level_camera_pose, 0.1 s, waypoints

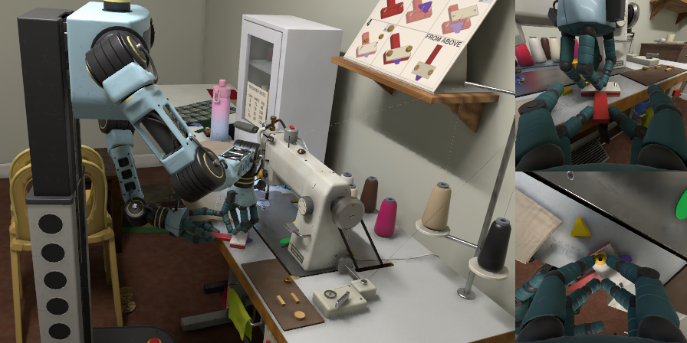R 2 708 1255, -4 100 -4, 75 1 -66, 13, tips 18 -15 131, 19 14 131, -19 7 129, -19 -9 129. L -62 714 1249, 99 8 -15, -15 0 -99, 112, tips 19 70 129, 19 -59 132, -19 -18 131, -19 18 131. Base. Camera 738, 3 39 92, 100 -8 0
R501677564496600496575501434013t500500500i500500500m500500500r500500500 L484678562599508485485500401112t500500500i500500500m500500500r500500500 B500500500

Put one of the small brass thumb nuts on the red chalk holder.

R499677566495600499524501403001t501502499i500496499m500503501r500497501 L484678562598509485485500401111t500499500i500501500m500513495r500487495
